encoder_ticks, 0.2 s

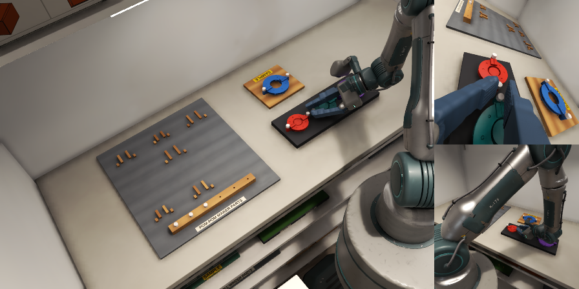R joints 42 41 124 74 65 1, 471 -110 57, 48 73 -48, 88 -42 23, 16. Torso joints 145. Base. Camera -143 602 1074, 54 -30 -78, -60 -79 -11
2530,2520,3457,2887,2784,2054,16,145,0,0,2048

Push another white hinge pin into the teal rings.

2527,2497,3464,2883,2787,2070,16,145,0,0,2048
